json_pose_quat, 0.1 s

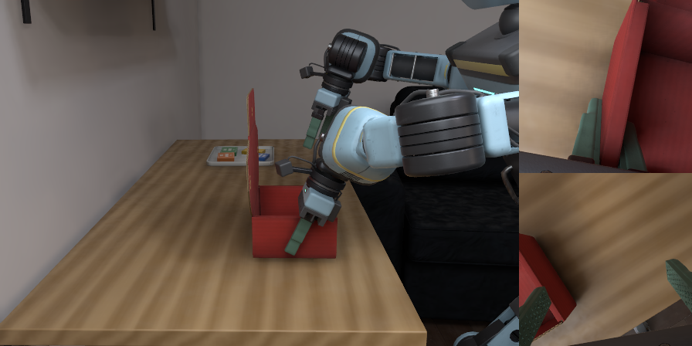R 485 -215 172, 31 -13 -94, -36 -93 1, 110. L 549 101 26, 43 0 -90, -1 -100 0, 9. Base. Camera 571 1059 404, 4 -97 -24, -100 -4 -1
{"right": {"position": [0.485, -0.215, 0.172], "rotation": [0.034, 0.970, -0.178, 0.165], "gripper": 0.110}, "left": {"position": [0.549, 0.101, 0.026], "rotation": [0.001, -0.975, 0.003, -0.222], "gripper": 0.009}, "base": [0.000, 0.000, 0.000]}

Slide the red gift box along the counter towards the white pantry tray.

{"right": {"position": [0.489, -0.265, 0.196], "rotation": [0.080, 0.921, -0.341, 0.169]}, "left": {"position": [0.549, 0.101, 0.034], "rotation": [0.002, -0.975, 0.003, -0.222], "gripper": 0.007}}
